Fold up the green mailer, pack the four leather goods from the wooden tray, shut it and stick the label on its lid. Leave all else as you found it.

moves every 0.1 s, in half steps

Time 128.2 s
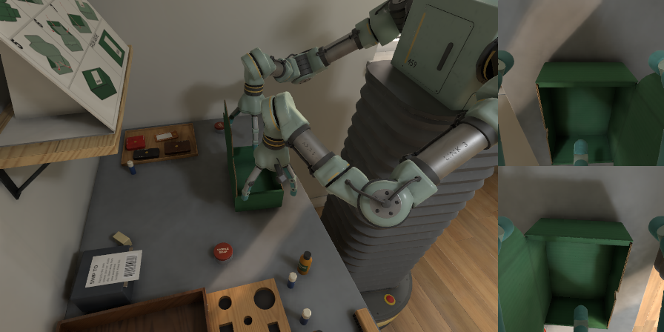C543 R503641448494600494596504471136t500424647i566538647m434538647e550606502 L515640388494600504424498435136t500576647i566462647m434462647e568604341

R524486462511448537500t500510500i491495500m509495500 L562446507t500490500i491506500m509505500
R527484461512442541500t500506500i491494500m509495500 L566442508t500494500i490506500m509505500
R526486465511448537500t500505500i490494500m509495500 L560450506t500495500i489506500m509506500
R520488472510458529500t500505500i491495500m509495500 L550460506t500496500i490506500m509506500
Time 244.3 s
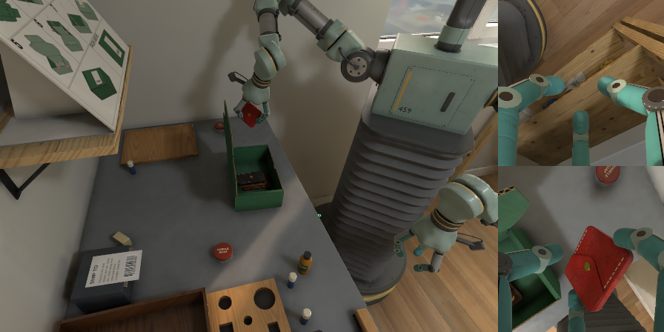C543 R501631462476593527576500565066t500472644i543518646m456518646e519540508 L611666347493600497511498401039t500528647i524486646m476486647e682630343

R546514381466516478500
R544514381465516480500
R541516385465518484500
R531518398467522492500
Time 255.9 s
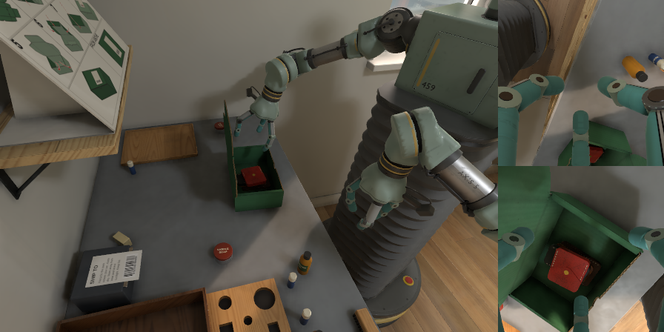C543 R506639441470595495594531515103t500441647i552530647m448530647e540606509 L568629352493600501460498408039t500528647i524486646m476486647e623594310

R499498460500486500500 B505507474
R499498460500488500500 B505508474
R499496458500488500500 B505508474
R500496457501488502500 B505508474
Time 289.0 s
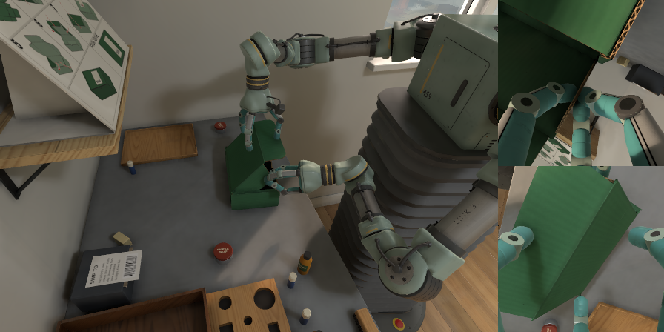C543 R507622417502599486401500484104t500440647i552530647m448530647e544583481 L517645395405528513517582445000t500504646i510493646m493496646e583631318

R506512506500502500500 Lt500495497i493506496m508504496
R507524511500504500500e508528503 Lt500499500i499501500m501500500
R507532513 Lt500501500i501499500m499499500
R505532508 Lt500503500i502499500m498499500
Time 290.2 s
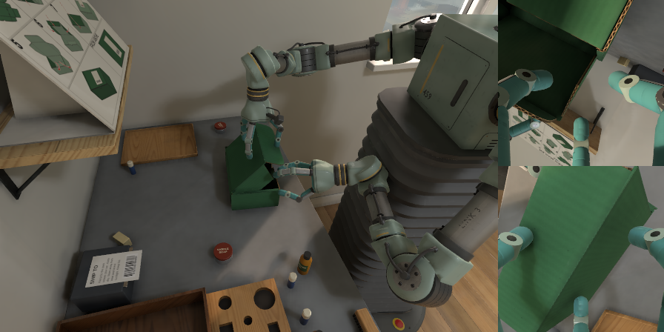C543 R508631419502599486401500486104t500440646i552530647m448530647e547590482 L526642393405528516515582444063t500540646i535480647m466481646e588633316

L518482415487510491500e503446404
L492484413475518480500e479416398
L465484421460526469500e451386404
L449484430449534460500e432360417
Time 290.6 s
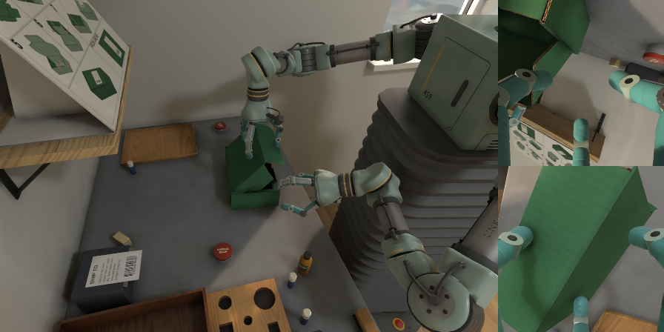C543 R508631419502599486401500485104t500439647i552530647m448530647e547590482 L524641379412543520517569430064t500540646i535480647m466480646e586621299

Rt500501500 L440488440443540458500e427348433
L437492452445546460500
L436498469448556466500
L433502485454564471500
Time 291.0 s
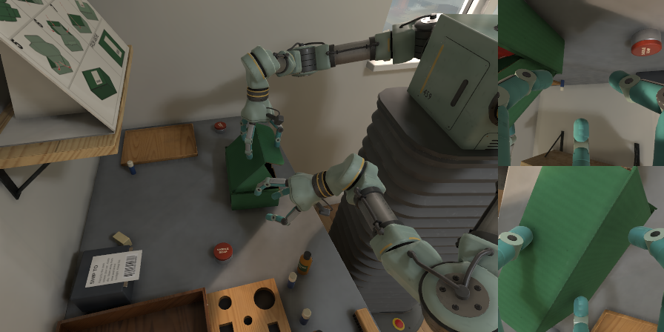C543 R508631419502599486401500485104t500439647i552530647m448530647e547590482 L514641371431568525506539408064t500540646i535480647m465480646e574596290

L430506495456570475500
L428508501458572477500
L425510505460572477500
L425512507461572479500
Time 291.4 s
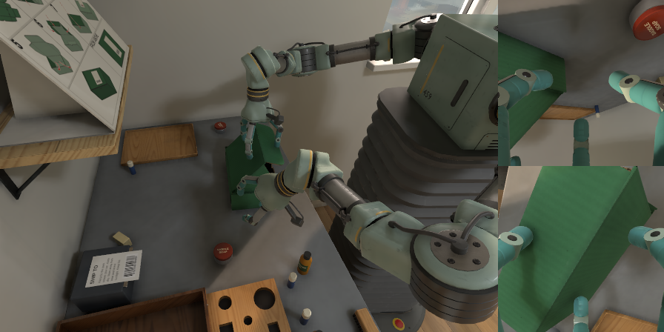C543 R508631419502599486401500485104t500440647i552530647m448530647e547590482 L503643371451582530474519405064t500540646i535480647m465480646e564579293

Rt500502500 L428524523469566482500
L435540540477560484500
L442556554485552487500
L448560556489546489500
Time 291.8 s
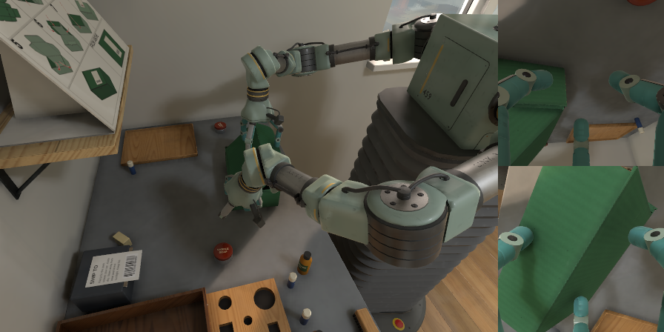C543 R508631419502599486401500485104t500440647i552530647m448530647e547590482 L490651377473591531440510420064t500540646i535480647m465480646e554575308

L468558552493532491500
R502500500 L489552543
R500514500 L512538531
R496530498502500500500 L523524518500500502500
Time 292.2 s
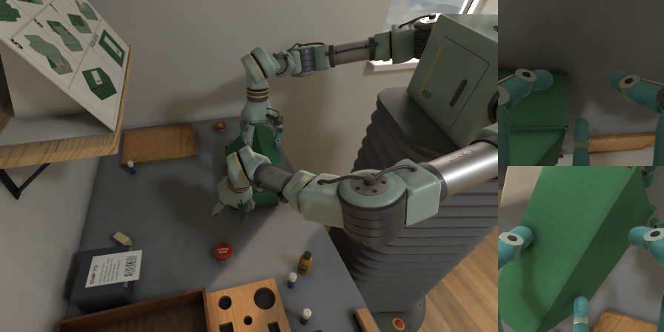C543 R508632419502599486401500485104t500440646i552530647m448530647e547591482 L488660385480593531433510427064t500540646i535480647m465480646e550582321

R492544495516500503500 L524510508
R490546493528500506500e490512445
R486542493526500506500
R486538495m501499500 L502498500
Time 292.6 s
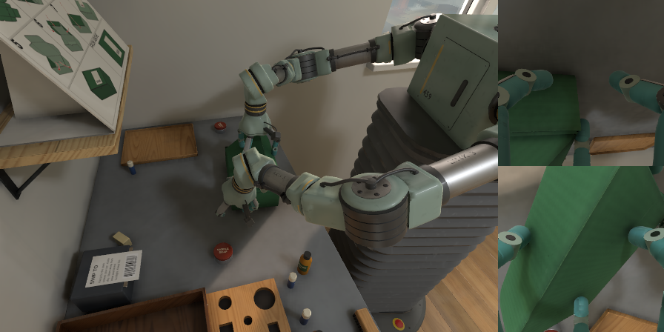C543 R505640418501600499401501486105t500438646i552530647m447531647e546593476 L490661385479593532433510427064t500540646i535480647m465481646e550583320

R488536499506500504500t500504501m501499500 Lm501498500
R494534500502500506500m501498500
R502530502499500510500t500506501
R510528503497500516500t500507500
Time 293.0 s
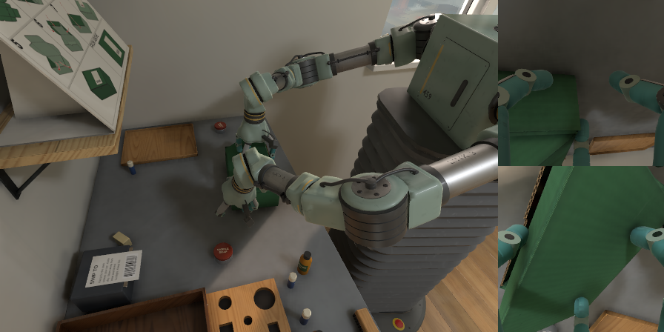C543 R504644418498600500401498485108t500436647i552531646m447531646e547596474 L490661385479593531433510427064t500540646i535480647m465481646e550583320

R514524503497500516500t500508500
R516524503497500514500t500508500i499498500m502497501 Lm501498501
R518522503499500512500t500508500m502495501
R518522503499500510500t500506500i496495501m505494501
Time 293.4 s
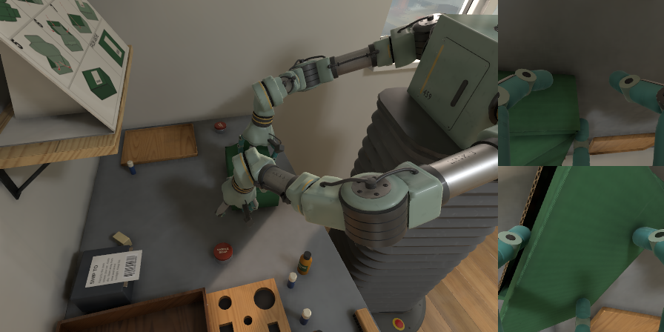C543 R506647418486599498402486485109t500439646i553534646m447534646e550601478 L490661385479593531433510427064t500540646i535480647m465480647e550583320

Rt500508500i491492501m510491501
Rt500511501i486489501m514488501 Lm501499500
R508506501i485488501m515487501
Rt500511500
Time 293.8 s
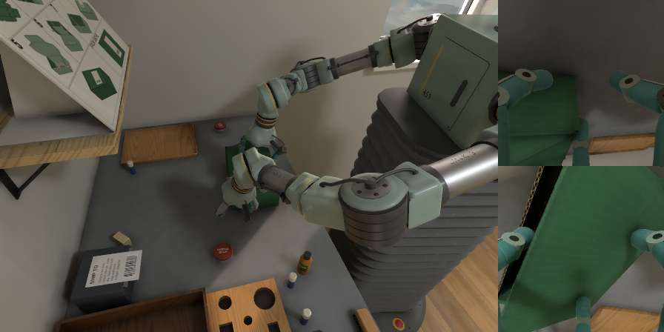C543 R506648418483599498403483485102t500442647i550533646m450533646e551603479 L490661385479593532433510427064t500540646i535480647m465480647e550583320

Ri489490500m512489500 Lm502499499
Rt500506499i492492500m509491500
Rt500503500i496494501m505493501
Rt500501500i499495501m502495501 L502498500
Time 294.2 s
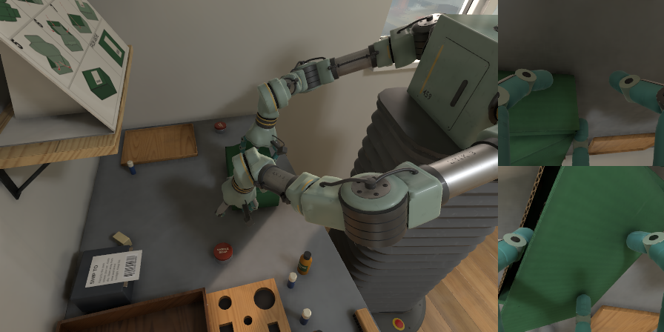C543 R506648418483598498403483485098t500442647i547531646m452531646e551603479 L490661385479593531433510427064t500540646i535480647m466480646e550583320

Rt500501500i500496501m501496501 L502500502
Rt500502500i501497500m500496500 Lm500499500
Rt500502500i502497500m499496500 L502498502
Ri503497500m498497500
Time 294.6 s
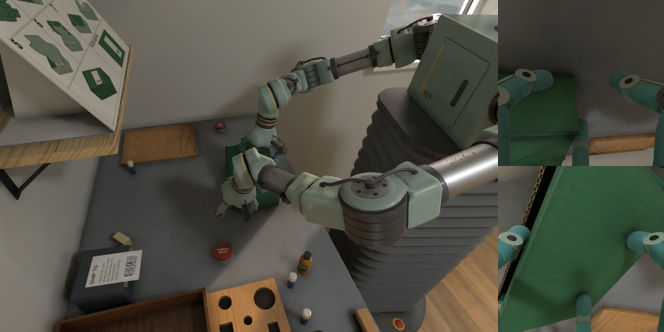C543 R507648418483599498402483486102t500437646i547532646m452532646e551603479 L490662385479593531433510427064t500540646i535480647m466480646e550584320

Rt500503500
hold
hold
Ri504498501m497497501 L502498500
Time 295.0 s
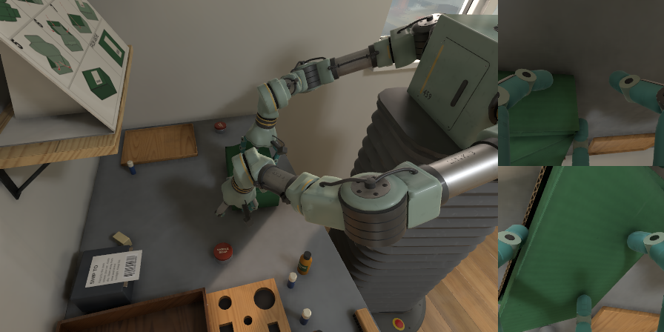C543 R507648418484599498402483486103t500436646i547532646m452532646e551603479 L490662385479593531433510427064t500540646i535480647m466480646e550584320

hold
R506504502500500496500 Lt500492500i493504500m507504500
R510502503501502492500 Lt500489500i489506500m510506500
R514504503501502486500 Lt500498500i498501500m501501500
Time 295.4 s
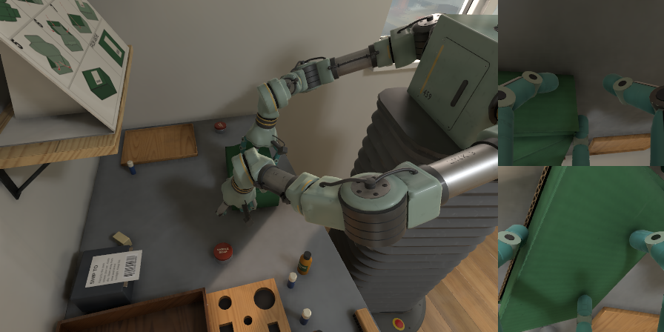C543 R507648418485599498402485486105t500436646i550533647m452534647e551603479 L489662385479593532433510427049t500532646i528484647m472484647e550584320

R516508503502502476500t500504500 Lt500492498i489506497m511507497
R518512503504500468500m498495500 L498484496498502504500t500481493i476514489m524514489
R516516503505500464500e487490463 L491458487493504512500t500471487i465520479m535520479
R514518501504500466500t500503500i498495500m501494500 L490434477486508523500t500504503i505497503m495497503
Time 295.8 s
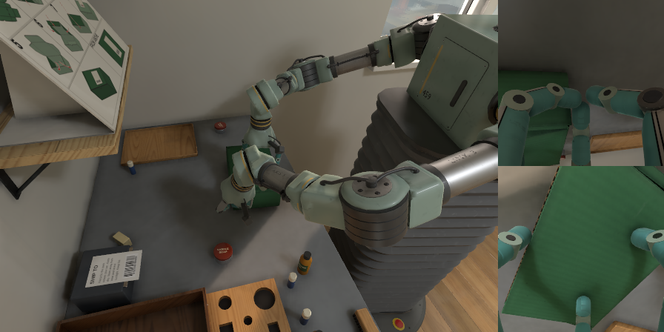C543 R509650419499600500401499486105t500439646i552533647m450533646e549600477 L489660385477592531432507427005t500514640i507496637m493496637e550582319

R510516501504500472500t500504500i496494500m503494500 L502420472478514535500t500514507
R506510500503500480500t500500501i500498500m498499500 L514416471471518544500
R506506500t500499500i501499500 L522412471468518550500m492495503
R506504502i502499500 L522418475473516548500t500500499
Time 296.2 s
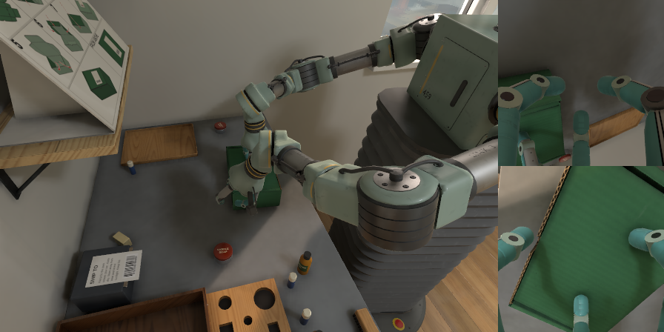C543 R510651419512599501402512486102t500440647i551531646m450529646e548599473 L489644379455587518427475436039t500528647i524486646m476486646e551572312

R506504502500500498500i502498500m496501500 L517430479475514540500
L511450487482510529500t500501500
L507472492
Ri501498501m496501501 L502488498495502508500
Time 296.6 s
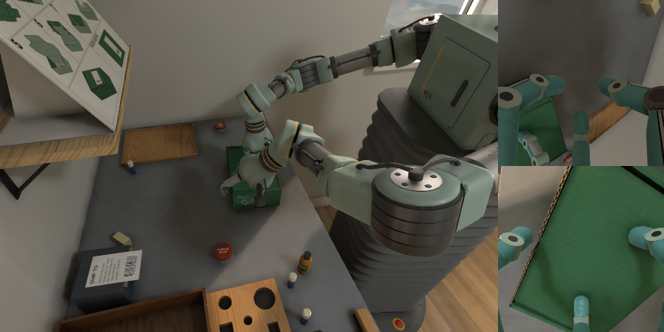C543 R510651419511599501402511486103t500440646i552530646m449530646e548599473 L491636376442580513429458443040t500528647i524486647m476486646e553567307

hold
Ri501499501m495501501 L502498502
hold
R501490508t500509500i493496500m506496500 L491502487494502504500
R499460518498500498500t500512501i490495500m509494500 L469504460483504513500
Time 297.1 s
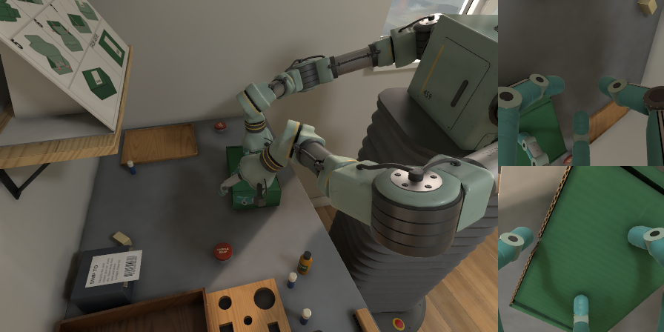C543 R510651419511599502402512486100t500442646i551529647m449529647e548599473 L490636375441580512429456444040t500528647i524486647m476486646e553568307

R489444541492500501500t500511500 L450508434470506522500
R477446569486500505500t500506500i490495500m510495500 L441508422464506528500
R469464594479502507500t500503500i490494500m510494500e521504574 L440508418462506529500
R465476606477502506500t500508500i490494500m511494500 L440508418462506529500
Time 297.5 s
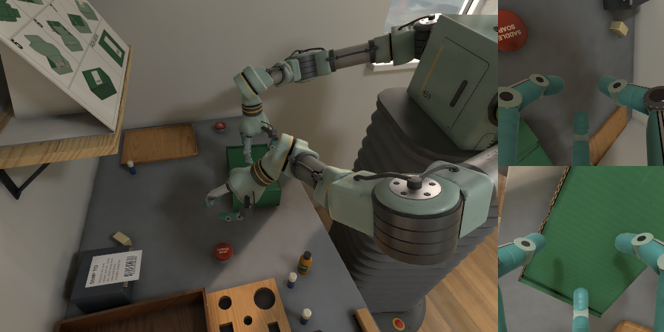C543 R507644426510599497401510486077t500453647i540523647m460523647e549595483 L481637365432573502434440455040t500528647i524486647m476486646e554570306

R462480612477502506500t500511500i490494500m510494500 L438508417462506529500
R462482610477502508500t500512500i495497500m505497500 L438510415462506529500e502524502
R465482602479502509500t500505500i496498500m503498500 L438512415462506529500e502526504
R470484586483500507500i498499499m503499499 L438510415464506530500
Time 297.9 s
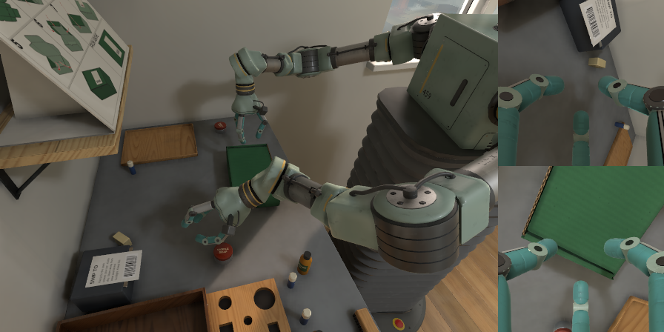C543 R500641447505598481401503486053t500465647i530517647m470517647e555597496 L468639348419557488446419476040t500528647i524486647m476486646e555573305

R480488561488500505500t500504499i493496498m507496498 L437520425468504528500
R490492533t500502500i499500500m501500500 L436536441476502524500
L439548462484502521500
L448552476491502515500
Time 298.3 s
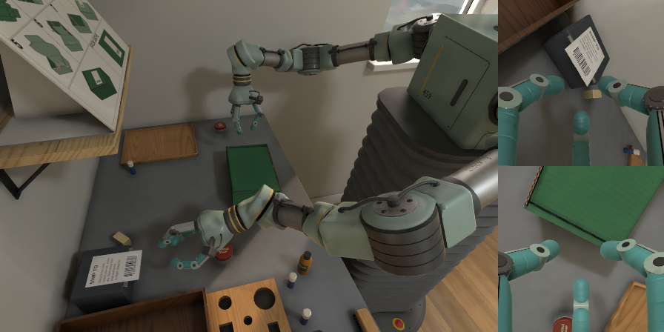C543 R496639455503597476401500486047t500467646i527516646m473516647e557597500 L457644336411542482459409491040t500528647i524486647m476486646e555581308

L463540487495500512500
Ri501500500m499500500 L482522497
L496506500
hold
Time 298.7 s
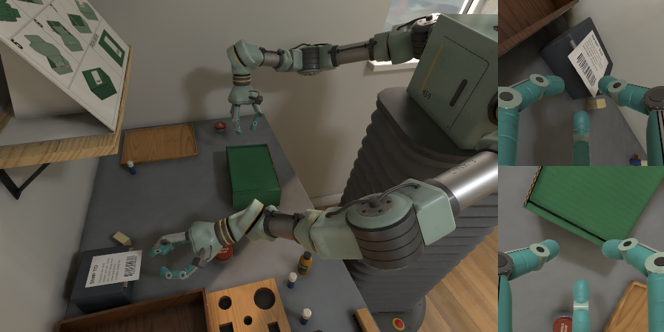C543 R496639455503597476401500486049t500467647i528517647m472516647e557597500 L451650335409537481463407493040t500528647i524486647m476486646e554588313

hold
hold
hold
L474510500500504500500t500496500i496502500m503502500
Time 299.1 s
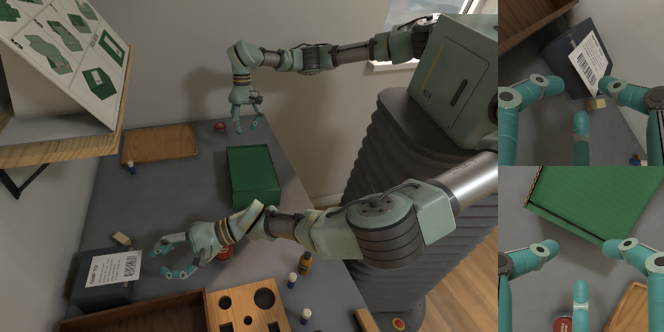C543 R496639455503597476401500486050t500467647i529517647m472516647e557597500 L451650335409537481463407492040t500528647i524486647m476486646e554588314

L446522500500508500500t500495500m504502500
L436526498t500495500i496503500
L446520496t500495500i496503500m504502500
L462510495t500495500i496503500m504502500
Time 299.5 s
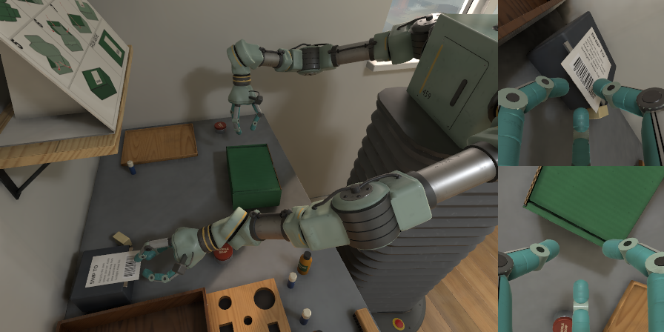C543 R496639455503597476401500486050t500467647i529517647m472516647e557597500 L440655334409537484463407494028t500522647i519489647m480489646e551593324

L476504496t500495500i495502500m504502500
L486496497t500495500i495502500m504502500
L494496498t500495500i495502500m504502500
Lt500495500i495503500m504502500
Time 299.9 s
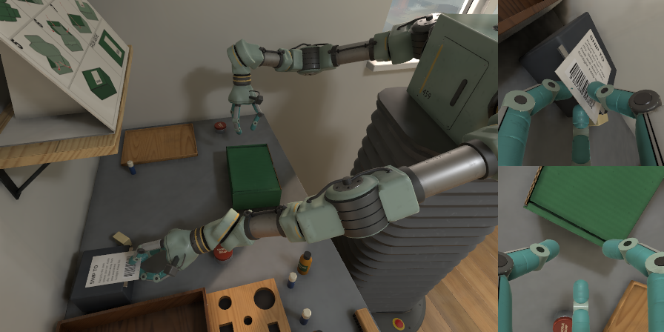C543 R496639455503597476401500486050t500467647i529517647m472516647e557597500 L437655334409537484463407494018t500516647i514491647m484491647e551595331

Lt500495500i495503500m504503500
Lt500495500i495503500m504503500
Lt500495500i495503500m504503500
L506494498t500495500i495503500m504502500
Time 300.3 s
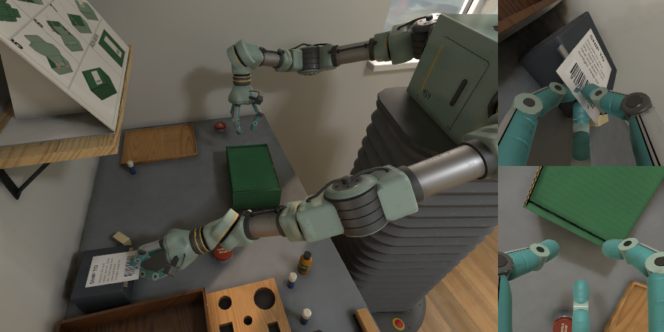C543 R496639455503597476401500486050t500467647i529517647m472516647e557597500 L437655334409537484463407494006t500510647i509494648m489494647e551596332

Lt500499500i495504500m505502500
Li495504499m505503500
Lm505503499
L506488500t500496498i495503497m503502498
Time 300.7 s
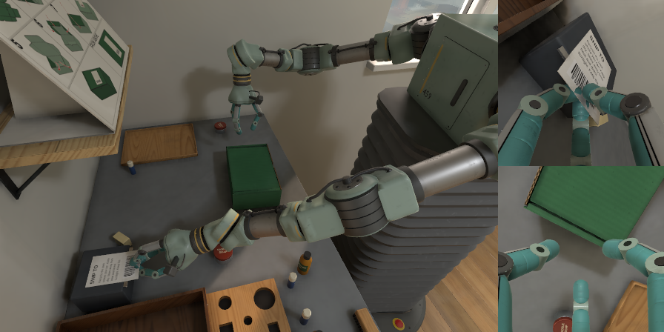C543 R496639455503597476401500486050t500467647i529517647m472516647e557597500 L437655334409537484463407494002t500510648i507496648m493495647e551596332

L510480501t500490496i489507493m508505494
L514468501t500486493i483510488m514508490
L522462502t500485492i481511487m515509489
L530452502500500502500
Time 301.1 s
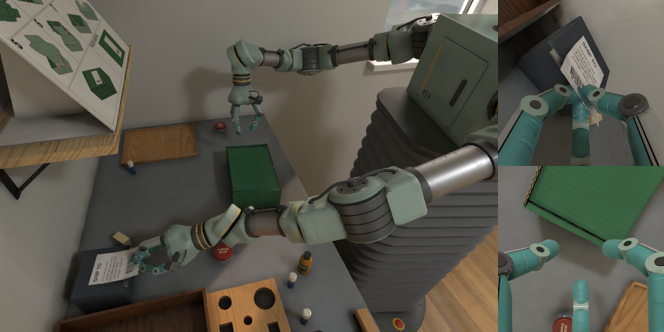C543 R496639455503597476401500486050t500467647i529517647m472516647e557597500 L438651334409537484463407494000t500508647i506497647m494496646e550591327

L536448505500500504500e503456450
L546444507500500506500
L554444508
L564446508500500506500
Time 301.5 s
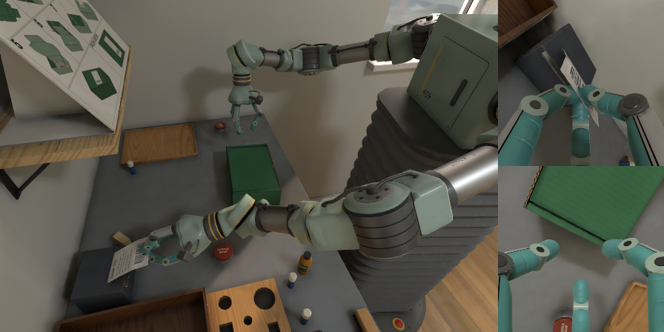C543 R496639455503597476401500486050t500467647i529517647m472516647e557597500 L446641335408535484466406494000t500508647i505497647m494496646e552584315

L565450511
L550466507500502504500
hold
hold
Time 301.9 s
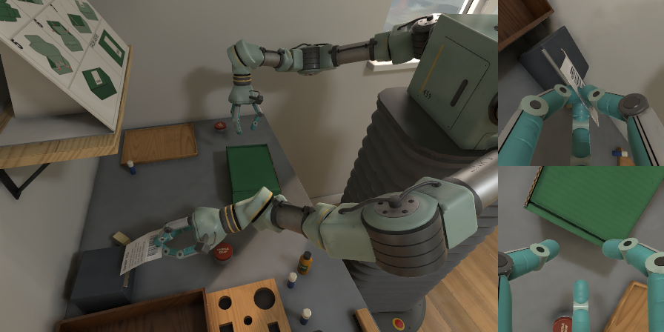C543 R497639454503597476401500486050t500467647i529517647m472516647e557597500 L453636336407533484468406494000t500508647i505497647m494496646e555580307

hold
R502498500
L506498506
L524496532
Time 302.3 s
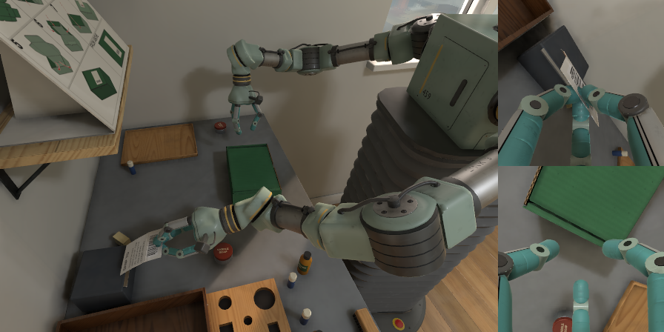C543 R496639455503597476401500486050t500467647i529517647m472516647e557597500 L453636337407533484468406495000t500508647i505497647m494496646e555580307

L544494563
L558492586500500502500
L562490595e488516531
L563490597e485518537
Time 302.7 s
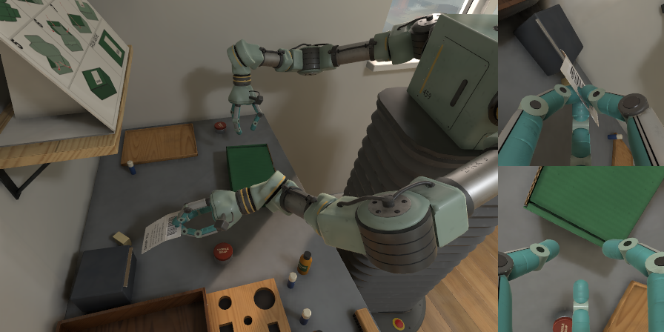C543 R496639455503597476401500486050t500467647i529517647m472516647e557597500 L461636349407532484468405495000t500508647i505497647m494496646e554582309

L564492595e485520541
L564494595
L562492593
L562492595
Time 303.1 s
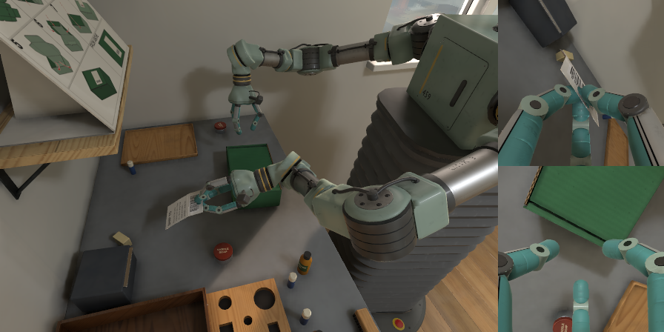C543 R496639455503597476401500486050t500467647i529517647m472516647e557597500 L472635366407532484468405495000t500508647i505497647m494496646e552586316

L562492595
L564494595
L564496595500502502500e493538568
L564498593
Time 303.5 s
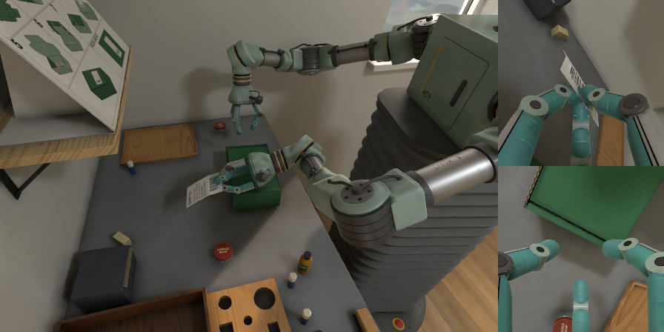C543 R496639455503597476401500486050t500467647i529517647m472516647e557597500 L482634382407532485468405495000t500508647i505497647m494496646e551593326

L562500593
L562502593
L564504595
L564502593
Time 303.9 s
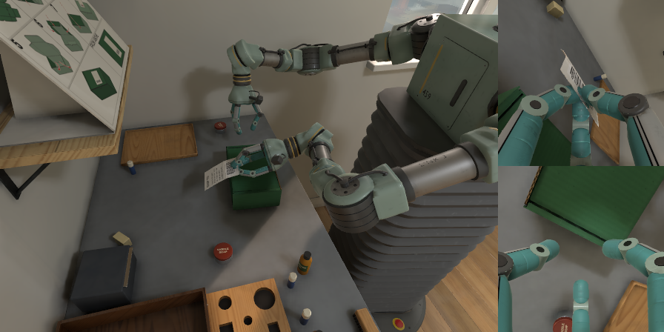C543 R496639455503597476401500486050t500467647i529517647m472516647e557597500 L493635399406532485469405495000t500508647i505497647m494496646e552602339

L564502593e518544587
L562502593500500502500
L562502593
L564502593
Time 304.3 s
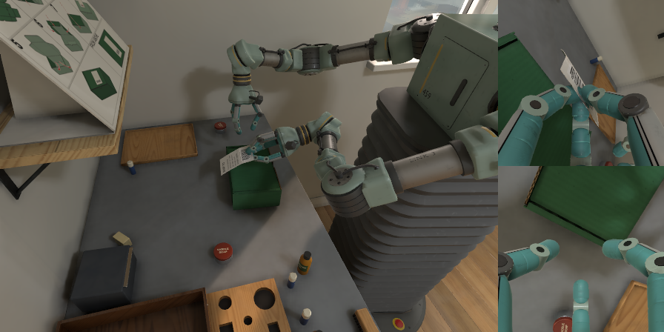C543 R496639455503597476401500486050t500467647i529517647m472516647e557597500 L503636415406531485469405495000t500508647i505497647m494496646e556611354

L562504587
L550522562
R501496492504500500500 L534538532500502500500
R492496465514500503500 L519542509500502498500
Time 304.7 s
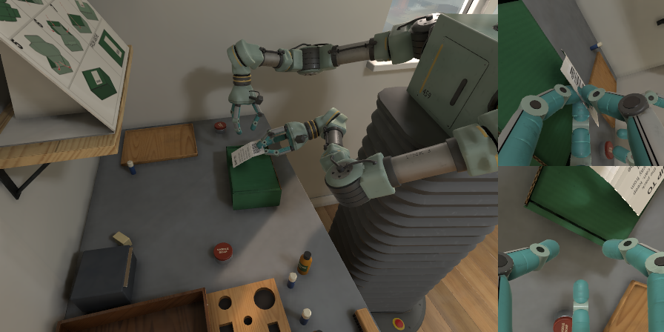C543 R496639455503597476401500486050t500467647i529517647m472516647e556597499 L512639428406531485469405495000t500508647i505497647m494496646e562617366

R483496435528498504500 L512536499503502492500e500500504
R476496412536498507500 L512532497503500486500e498498502
R477496404538498507500 L512534497503500480500
R490504407528498506500 L512532499504500478500
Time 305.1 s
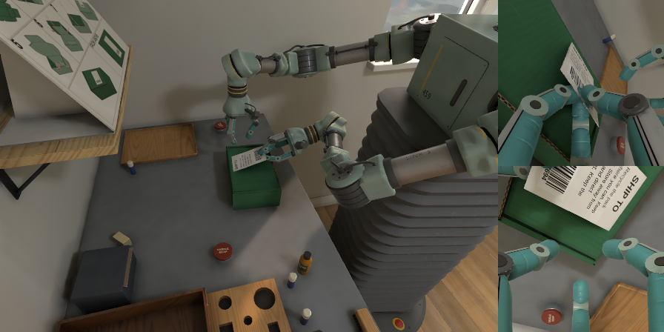C543 R492640441500600496401500485050t500467647i529517647m472516647e549593486 L514647428409539486461408494000t500508647i505497647m494496646e563618366

R506514410e482508419 L510526501504500478500
R518524417 L508516501503500484500
R521530423
R518538447
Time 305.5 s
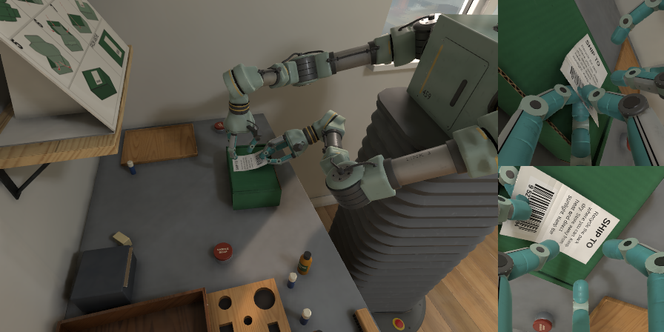C543 R494644427499600500401499485050t500467647i529517647m472516647e547595474 L515651428413547487454412493000t500508647i505497647m494496646e563618366

R514544473
R509542493
R506534498
R502524498
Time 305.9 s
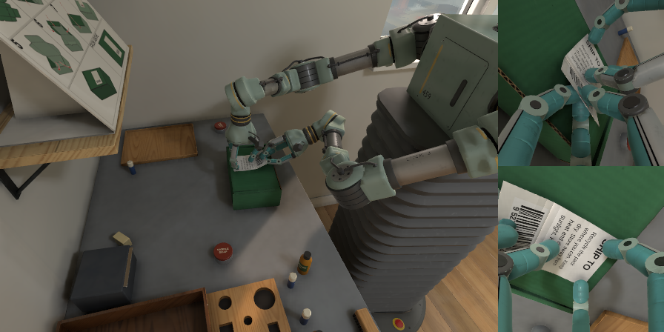C543 R495651425499600500401499485050t500467647i529517647m472516647e548599472 L515651428413547487453412493000t500508647i505497647m494496646e563618366

R504518498
hold
hold
hold
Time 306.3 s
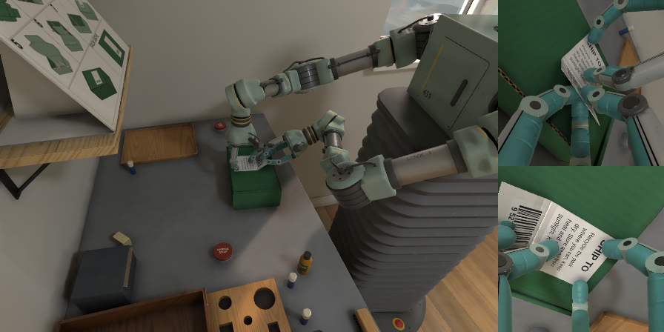C543 R495652425499600500401499485049t500467647i528516646m471516646e548600471 L515651428413548487453412493000t500508647i505496647m494496646e563618366

Rm500502500 Lt500493496i491506494m508505495
L502490500t500500499i499500500m501500500
R504510500i500501501m500502501 Lt500502500i501499500m499499500
R504510500i500502501 Lt500503500i502499500m498499500
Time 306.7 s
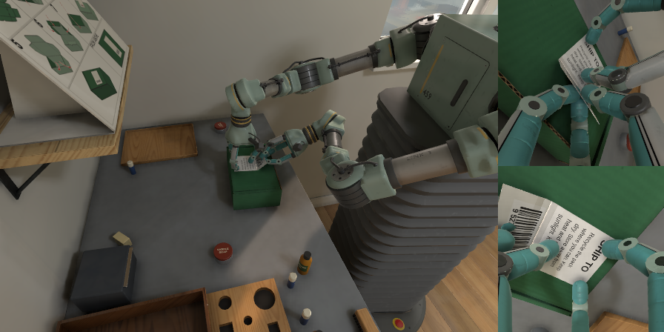C543 R495652425499600500401499485049t500467647i528516646m471516646e548600471 L515651428413547487453412493002t500509647i506494648m493494647e563618366

Rt500501500 L504494498t500504500i503499499m497499499
L504494498t500507500i509497499m493497500
Rm501503501 Lt500510500i514495498m487495500
Ri501502501 Li515495498m486495500
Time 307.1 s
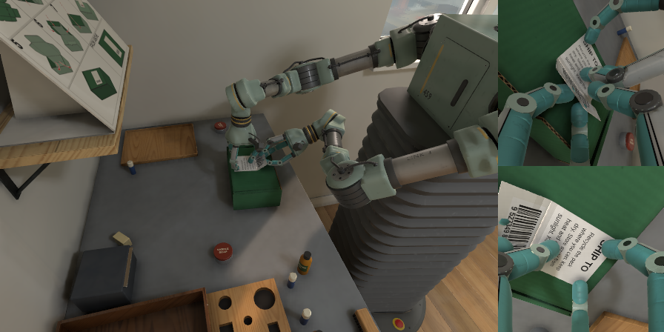C543 R495652425498600500401498485048t500467647i529516646m472515646e548600471 L515650428413547487453412493020t500518647i513489646m484490646e563618366

Li514497499m488496500
Ri500503502m499504502 Li511500499m498500500
Rt500499500 Li509501500m503501500
Rm498505502 Li503502501m504502501
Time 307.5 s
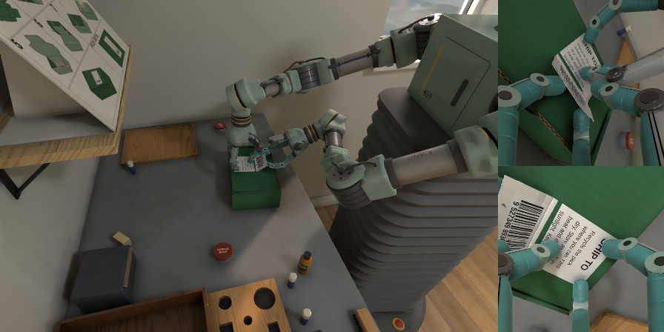C543 R495652424498600499401498485048t500467647i528516647m473515646e548600471 L515650428413547487454412493031t500520646i525488645m480489646e563618366

L504498498t500502500i496501501
L508496499i494501501
Ri501503501m498505502 L516496501t500502501i495501501
Rm497505502 L524496502
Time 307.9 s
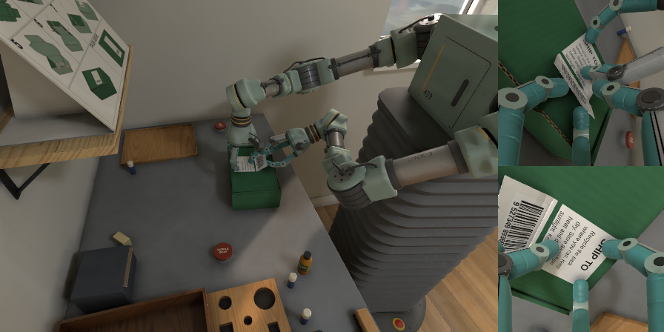C543 R495652424498600499401498484048t500467647i528516647m473516646e548600471 L517650428413547487454412493028t500522647i520489647m481489647e564619366

L532496504t500499500
L538492505
Rm496506502 L544486507
R504508502 L552478504
